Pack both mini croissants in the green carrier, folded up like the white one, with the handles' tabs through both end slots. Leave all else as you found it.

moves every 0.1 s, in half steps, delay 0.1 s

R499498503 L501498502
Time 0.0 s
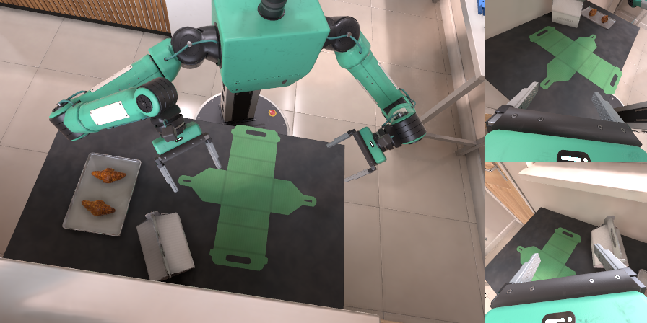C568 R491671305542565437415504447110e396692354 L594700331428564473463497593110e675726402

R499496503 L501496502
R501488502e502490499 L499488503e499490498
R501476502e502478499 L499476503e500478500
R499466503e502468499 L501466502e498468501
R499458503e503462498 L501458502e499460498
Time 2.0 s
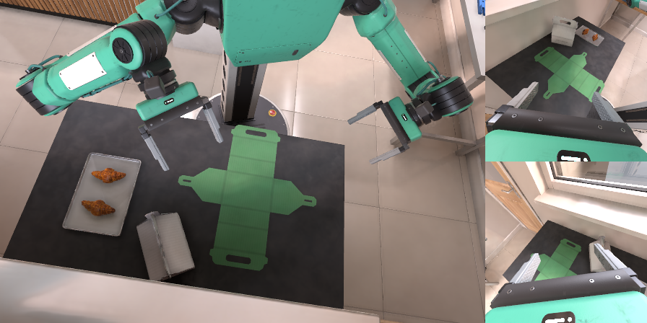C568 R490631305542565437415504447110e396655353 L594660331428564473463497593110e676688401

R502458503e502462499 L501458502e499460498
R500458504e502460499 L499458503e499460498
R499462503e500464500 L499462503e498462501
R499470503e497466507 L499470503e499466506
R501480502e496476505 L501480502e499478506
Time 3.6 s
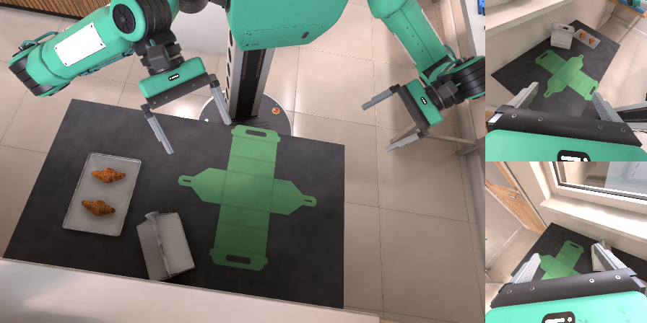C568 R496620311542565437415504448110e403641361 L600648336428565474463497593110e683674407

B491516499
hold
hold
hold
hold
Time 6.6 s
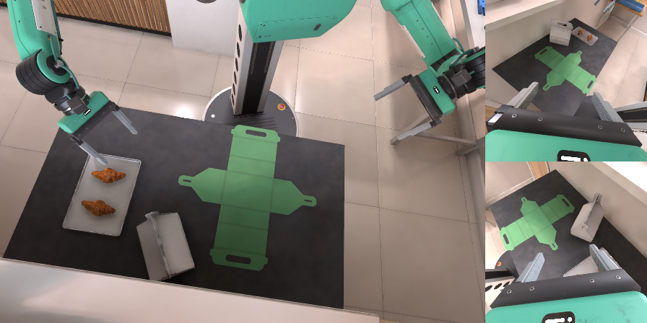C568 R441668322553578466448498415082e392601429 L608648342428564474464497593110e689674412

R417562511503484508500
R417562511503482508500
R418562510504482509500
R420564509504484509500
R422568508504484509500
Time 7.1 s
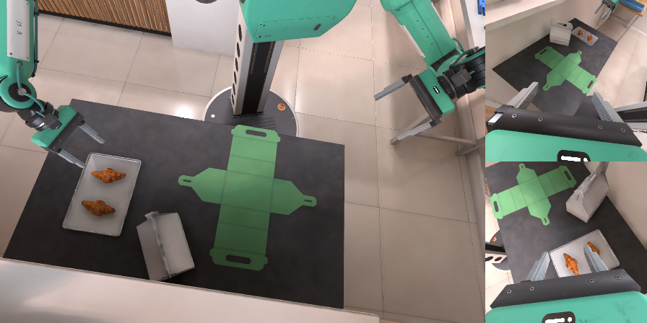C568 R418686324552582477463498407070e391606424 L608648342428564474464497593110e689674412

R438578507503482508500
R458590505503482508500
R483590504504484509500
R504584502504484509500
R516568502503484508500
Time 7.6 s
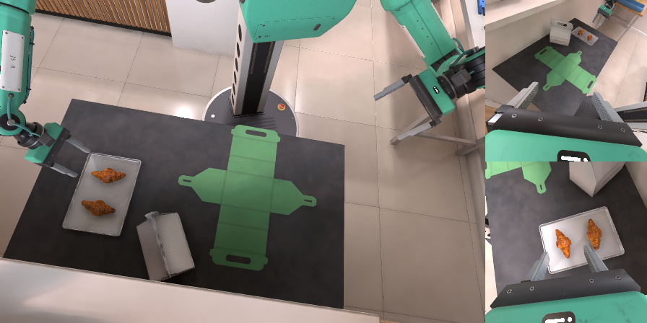C568 R404709325550586488479499402070e391614412 L607648342428565474464497593110e689674412

R520548501502486506500
R514526503502492503500
R507508503
hold
hold
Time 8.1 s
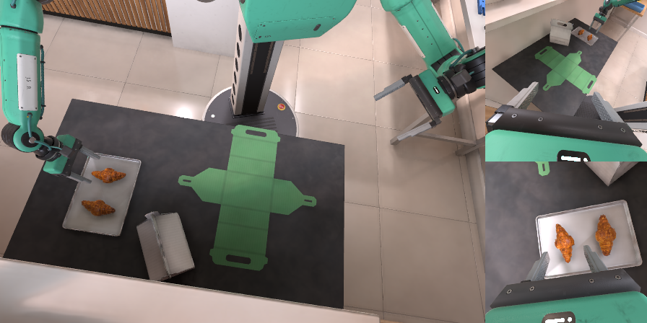C568 R407721325547588495488500401070e391619405 L608648342428564474464497593110e689674412

hold
hold
R501496502
R502494503
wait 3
R514522500500494500497
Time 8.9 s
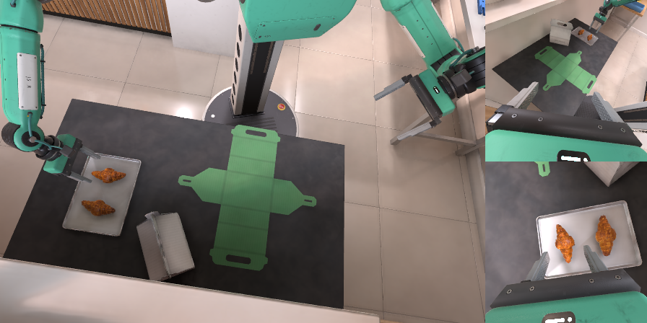C568 R407720325547588495488500401070e391619405 L608648342428564474464497593110e689674412

R529548500500490500500
R533556500499490503497
R527550502499490503500
R521534503500490500497
R515522505500490500500
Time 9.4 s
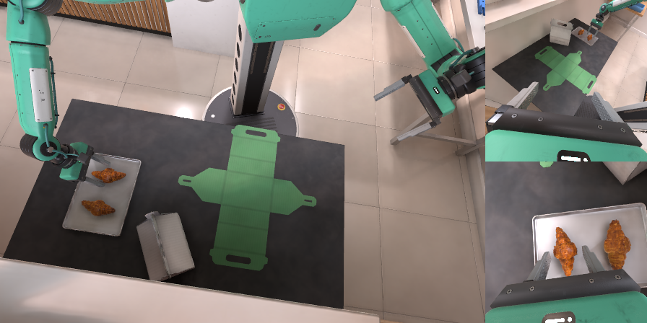C568 R413732325547588498496500400064e393625400 L608648342428564474464497593110e689674412

R508510505500494500497
hold
R501496502498500501497
hold
R501496502500500500497
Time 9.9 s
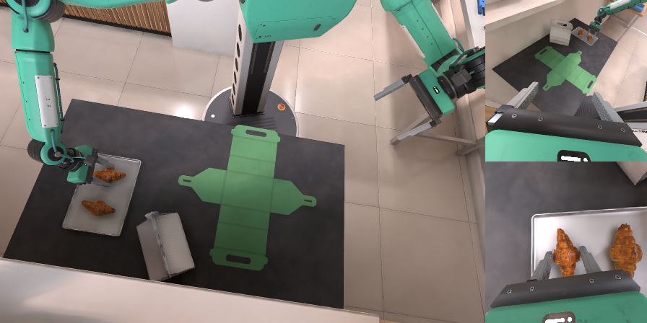C568 R415735325547588500501500400055e393627398 L608648342428564474464497593110e689674412

hold
hold
R501494502500500500497
R501480502
R506462501
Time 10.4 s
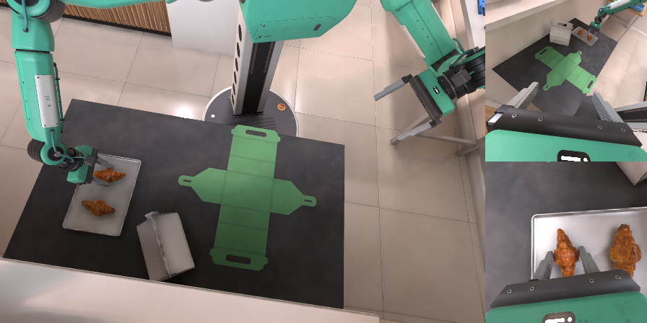C568 R415735325547588500501500400051e393627398 L608648342428564474464497593110e689674412

R522444500500508500500
R544438498499518498497
R571448495499524498496
R590464492499526498500
R601478490499526498500
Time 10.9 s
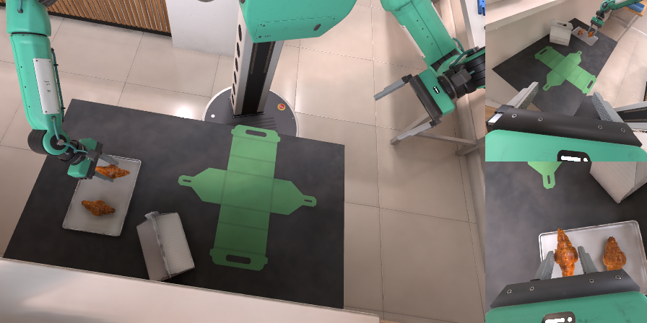C568 R424722324547588495489500401047e392620404 L608648342428564474464497593110e689674412

R602488489499528498500
R603494491499528498500
R604496492499528498500
R603498493501528497500
R603498491501528497500
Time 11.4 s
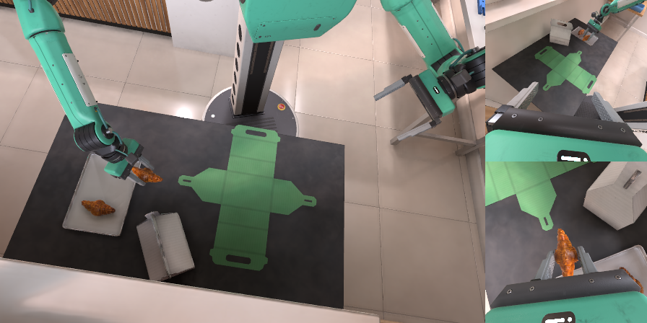C568 R451719321544588482464499407046e392621403 L608648342428564474464497593110e689674412

R602498492499528498500
R603498493499526498500
R602498492499526498500
R602498492499528498500e527546438
R602498492500528500500e532550432
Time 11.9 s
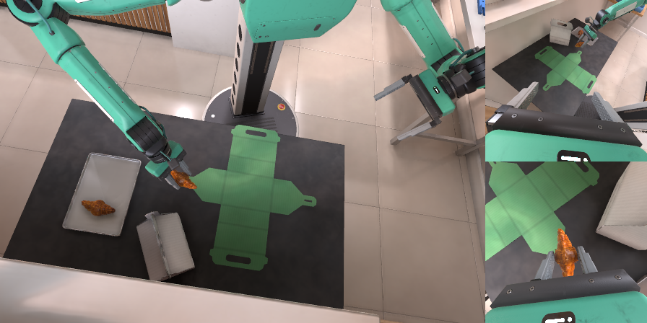C568 R482719318539587470440499420046e397634389 L608648342428564474464497593110e689674412

R601496490500528500500
R598498494501528497500
R598500494499528498500
R591512494500528500500
R579522494499528498500
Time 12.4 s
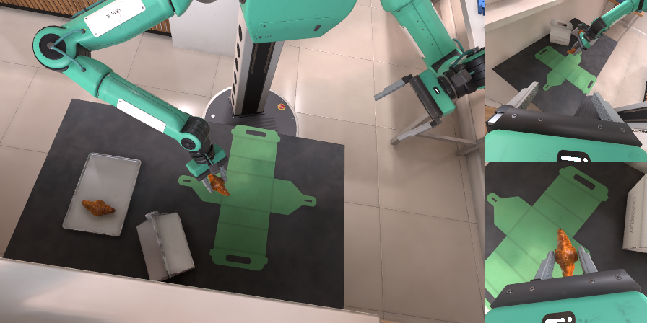C568 R507719316531587461423499436046e407647374 L608648342428564474464497593110e689674412

R548536497499524498500e550552463
R520544501500520500500
R506528501500512500500
hold
hold
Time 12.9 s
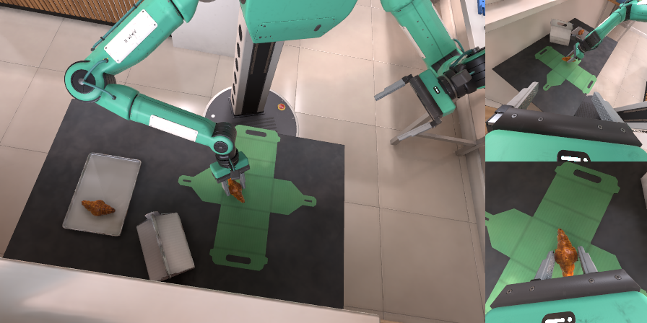C568 R519728315523587456412500453046e418661365 L608648342428564474464497593110e689674412

hold
hold
R499500503
R497500502
hold
hold
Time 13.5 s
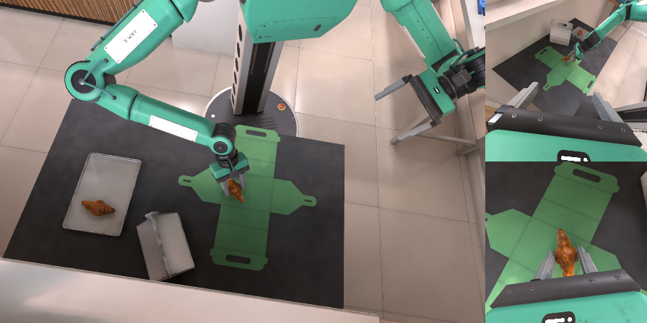C568 R518728315523587456412500453046e418661365 L608648342428564474464497593110e689674412

hold
R505518504
R508538509
R507534507
R506522506500500500517
hold
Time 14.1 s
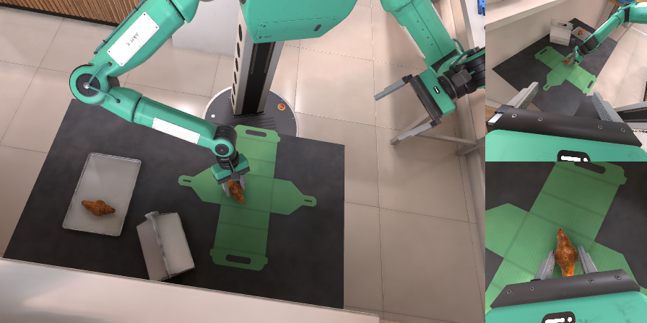C568 R519734315523587456411500453046e419664366 L608648342428564474464497593110e689674412

hold
hold
R499496503
R499476506
R494450509500498500500
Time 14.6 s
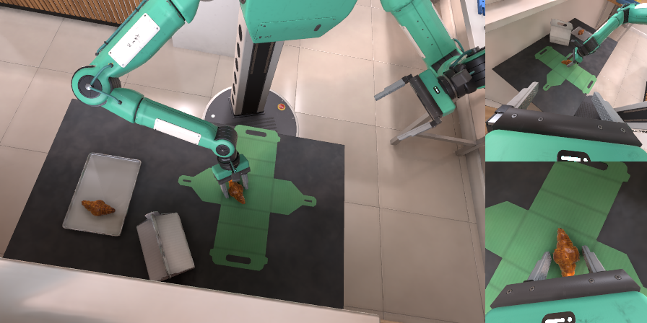C568 R520734316523587456411500454063e420665366 L608648342428564474464497593110e689674412

R475432509498494501500
R452428507500488500500
R426444500500484500500e438420540
R407464493499482498500
R397480488499480498500
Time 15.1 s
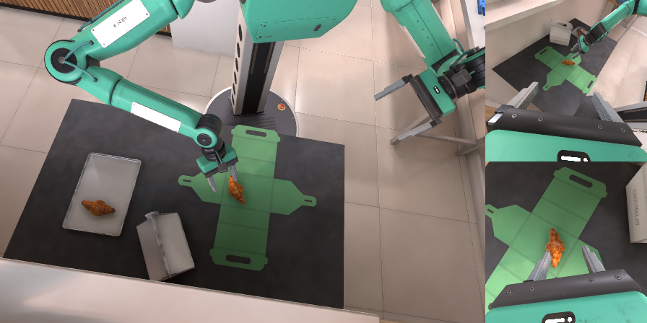C568 R507719317527587458416499445063e409651371 L608648342428564474464497593110e689674412

R395486484500480500500
R396490486500482500500
R396492486500482500500
R396492486498482501500
R396490486498480501506
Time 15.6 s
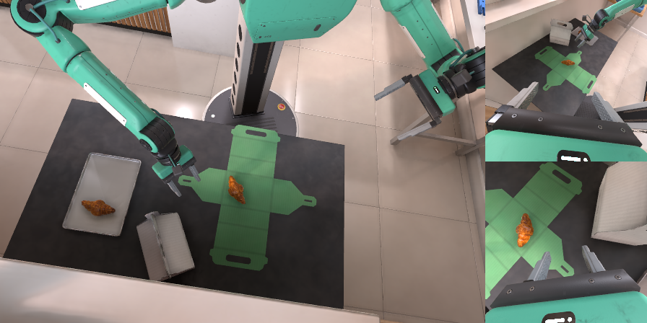C568 R478716313535587464428500431063e396633389 L608648342428564474464497593110e689674412

R397492488500480500500
R397492488500482500500
R397492488501480502500
R397492488499480503500
R397492488498480501500
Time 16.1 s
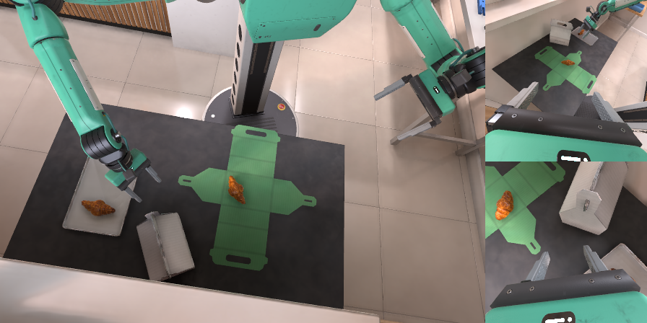C568 R450715308540587471442500419069e393624399 L608648342428564474464497593110e689674412

R397492488500480500500
R398492489500480500500
R400492488498482501500
R397492488499482503500
R400494488501480502500
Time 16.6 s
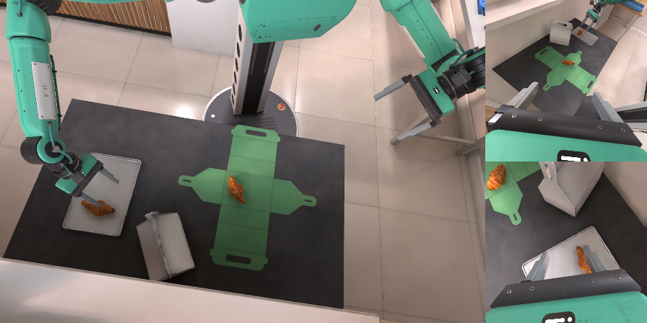C568 R418713304545587479459500409069e393624400 L608648342428564474464497593110e689674412

R411502488500480500500
R426512488498482501500
R460528493499484503500
R492536495501486502500
R506524498501492502500
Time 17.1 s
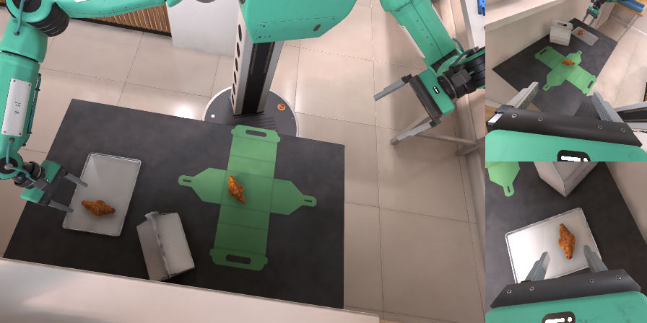C568 R402718301549586487473500404069e395630393 L607648342428565474464497593110e689674412

hold
hold
R500498504498500501500
R501498502
R504502500500500500497
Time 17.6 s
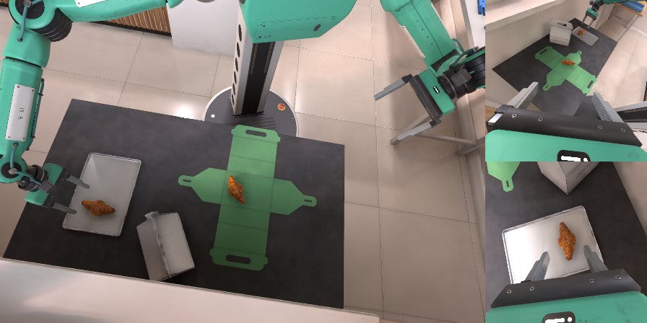C568 R403720301548587488475500403069e396632390 L608648342428564474464497593110e689674412

R517522494500498500496e509510480
R530544488500496500500
R536550486500496500497
R533550493501496502500
R524536497498496501497
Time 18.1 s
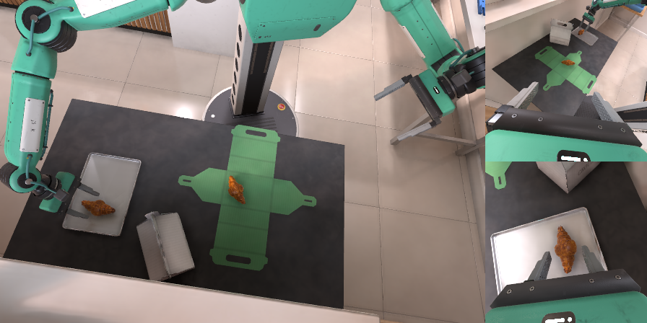C568 R409730298549587489478500402062e398636385 L608648342428564474464497593110e689674412

R514522500
R508508502500498500497
R504500502
R501498502500500500497
hold
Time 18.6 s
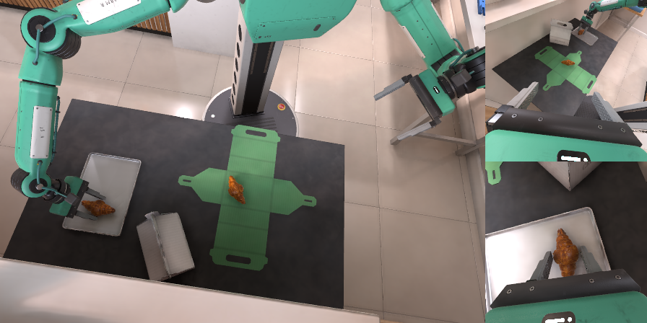C568 R411734298549587490480500402053e400639383 L608648342428564474464497593110e689674412

R501496502500500500497
hold
hold
R502494503498500501497
R502478503
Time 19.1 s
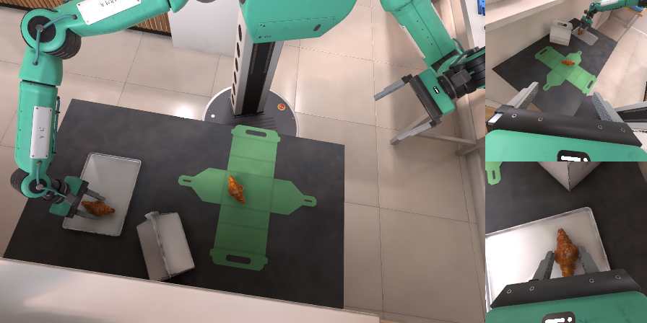C568 R411734297549587490480500402050e400640383 L608648342428564474464497593110e689674412

R505460504500502500500
R522444508500506500500
R546438513500512500497
R572448523500516500496
R591462527499516498500
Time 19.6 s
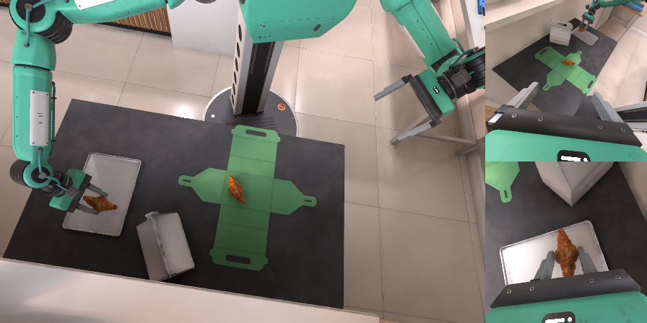C568 R418723299547587487474500404046e396633389 L607648342428564474464497593110e689674412

R600478530499518498500
R603490531502518499500
R603496531502518499500
R602496529499518498500
R603496531499518498500
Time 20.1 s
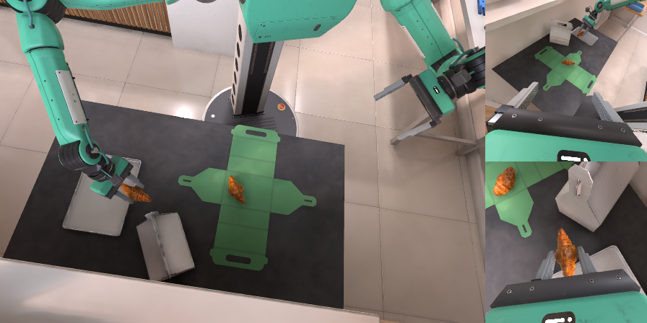C568 R446719307545587479458500409045e393626397 L608648342428564474464497593110e689674412

R603498531502518499500
R604498528502518499500
R605498523499520498500
R606498517499520498500
R607498515502518499500e521534448
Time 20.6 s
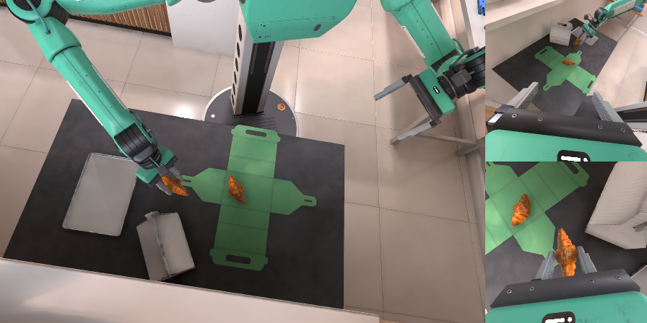C568 R474719314541587471442499418045e394629394 L608648342428564474464497593110e689674412

R605500511502518499500
R606498506500518500500
R606500506500518500500
R605498504500520500500
R608498505500520500500
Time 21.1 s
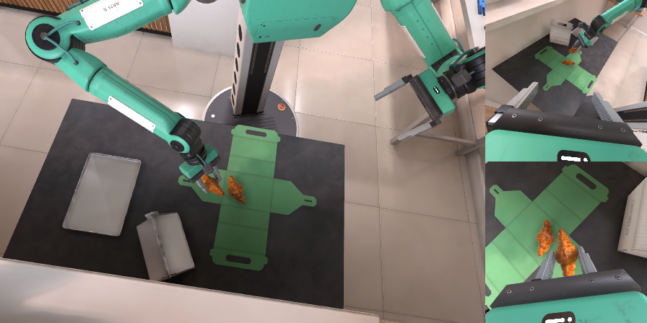C568 R503719316535587465429500429045e402641378 L608648342428564474464497593110e689674412

R606498503500518500500e571564426
R606498503500518500500e578560426
R604500502500518500500e587562432
R596510502500518500500e589562443
R582522502500518500500e586558456
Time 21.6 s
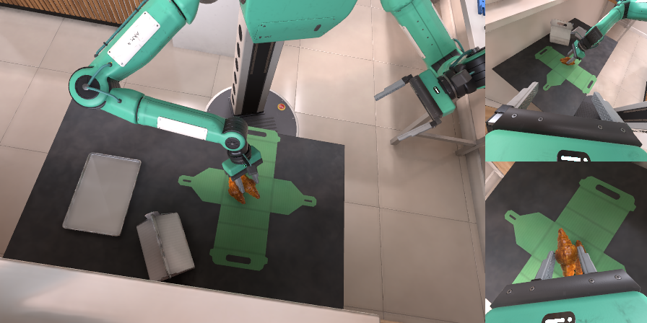C568 R532719316528587459418500443045e422659359 L608648342428564474464497593110e689674412

R552538503500516500500e561548477
R523546502499514498500e536536496
R504528502497508499500
R499508503
R499500503500500500500
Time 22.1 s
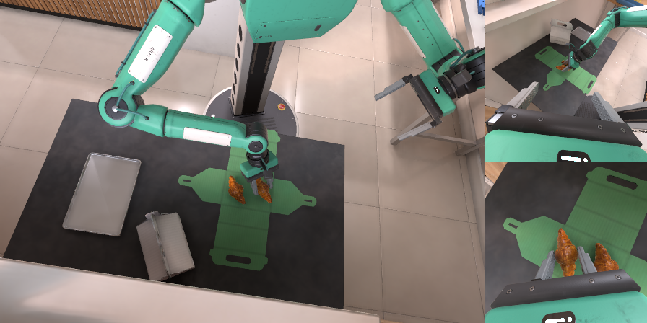C568 R541727316523586455412500453045e436670354 L608648342428564474464497593110e689674412

hold
R498500501
R498518501
R497536502
R497534502
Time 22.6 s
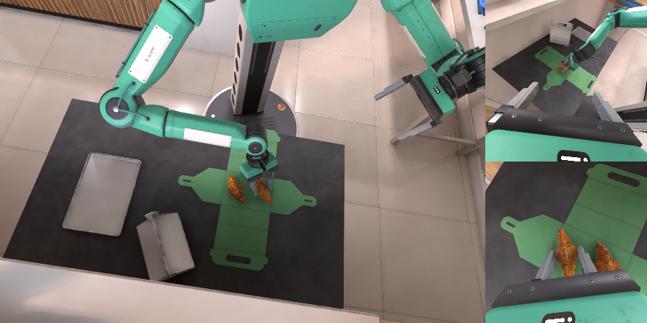C568 R541730316523586456412500453045e437671354 L608648342428564474464497593110e689674412

R497522502500500500518
R498512504
hold
hold
R498496501 L497502499
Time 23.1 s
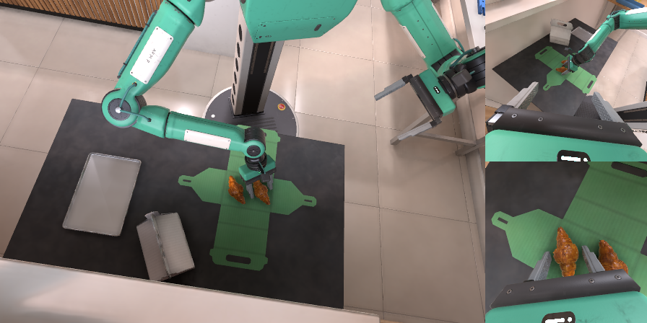C568 R541735316523587456412500453063e437673355 L608648342428564474464497593110e689674412

R498482504 L489514486498500501500
R497464507 L478528469498500504500
R494448506502492503500 L468542454498500504500
R490438499505484508497 L460554442498498504500
R484448475506478510500e488448474 L458558439498498504500
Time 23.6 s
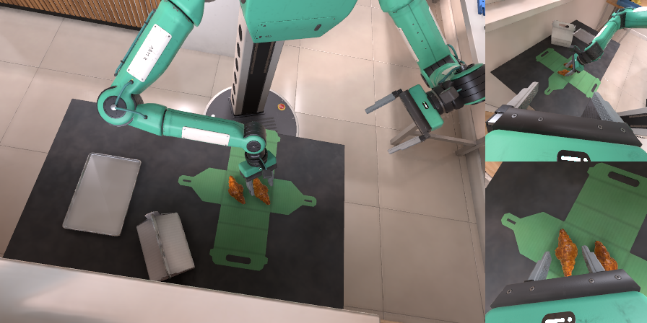C568 R540727317523587458414499450061e435670355 L603655334427562473464497593110e685678410

R479466452509476511497 L458558439496500505460
R474480438509474511500 L457558437496500505460
R472492435508474512497 L458556439496498505460
R474500434508474512500 L458556439498498504460
R477502434509474513497 L458558439498498504460
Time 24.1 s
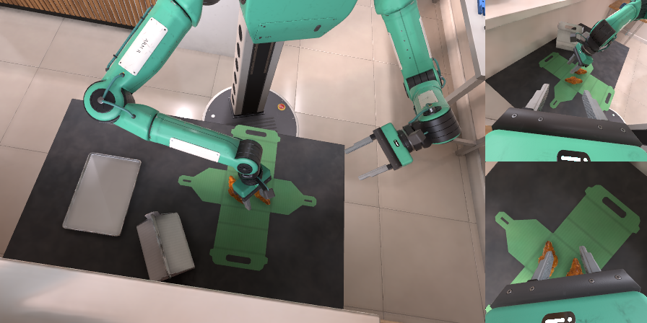C568 R534721302522593470428494430054e433658349 L591672316424558471463498593058e673686403

R475504435509476513500 L458558439496498505460
R475506435508476512497 L461558439496498505471
R475504435508474512500 L461558439496498505500
R475504435508474512497 L459556441496498505500e441516471
R477504434508474512500 L459560443e441516474
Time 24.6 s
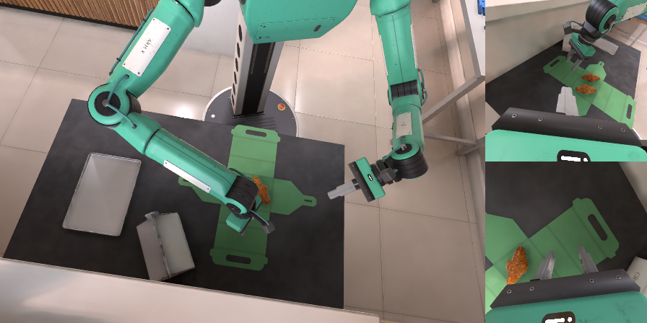C568 R527723284516597483448494415045e439654343 L580688298422554469463498593000e660692396

R475506435508474512497 L459566451498498504500
R476506437506474513500 L461570458496498505500
R478508436506474513497 L461574466496498505500
R481510441507474515500 L464570473496500505500
R485514448509476513497 L466566481496500505500
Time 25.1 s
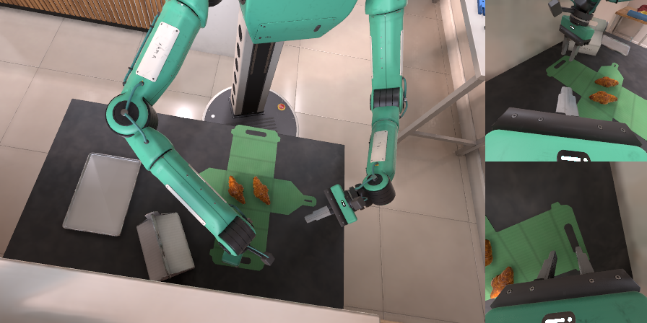C568 R520726265508600494471496404039e451652336 L568708286420550468462499593000e645696391

R491512460508478512500 L475554487
R494510473504480509497 L481540493497498502500
R496504486502488506500 L492518498
R499498498499496503497 L497504502
hold
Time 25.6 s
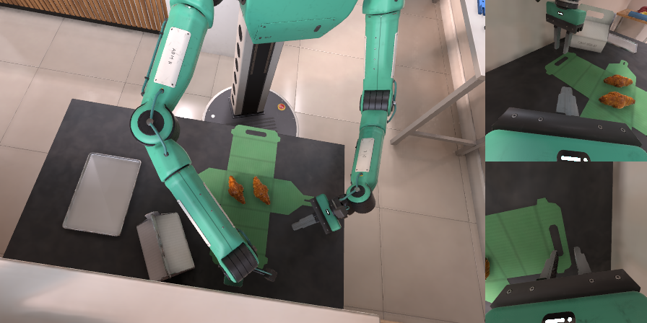C568 R518729257500600500488500401030e464652331 L562719283418547466462500592000e637699390

R501498502500500500497
R501498502500502500500
hold
hold
hold
R499498503
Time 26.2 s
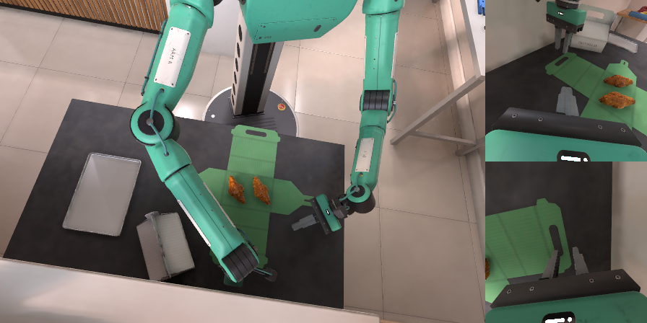C568 R518729257500600500487500401027e465651331 L562719283419547466462500592000e637699390

L502496503
L503496505
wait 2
L499496503
hold
R501504502
R499518503
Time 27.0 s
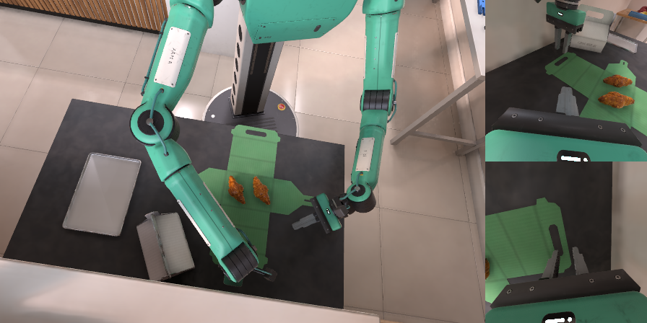C568 R518729257500600500487500401027e464652331 L563719283419547466462500592000e637699390

R500530504
R500536504500498500500
R500532504
R499520503
R499510503
